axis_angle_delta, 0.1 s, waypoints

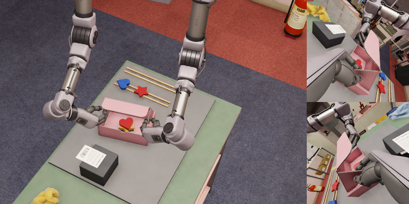R 281 -81 136, -87 32 -38, 45 83 -33, 0, tips 13 39 125, 21 51 124, 5 56 128, -12 43 55, -28 40 51. L 279 112 135, -86 -35 -39, -48 82 33, 0, tips 13 -37 124, 20 -48 124, 5 -54 127, -12 -43 55, -28 -40 51. Base. Camera 1353 326 1595, -62 -12 -77, -25 97 6

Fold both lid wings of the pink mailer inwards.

right position: 0.2 0.2 -0.6; rotation: -0.90 -0.30 0.32 1.5; thumb: 0.8 2.2 -0.8; index: 0.0 -0.2 -0.1; middle: 0.0 -2.0 -1.3; ring: 0.0 0.0 0.0; little: 0.0 -0.1 0.0
left position: 0.2 -0.1 -0.5; rotation: 0.99 -0.07 -0.10 1.1; thumb: 0.7 -2.0 -0.7; index: -0.1 0.5 -0.2; middle: 0.0 1.4 -0.8; ring: 0.0 0.1 0.1; little: 0.0 0.1 0.0
base: 0.0 0.0 0.0
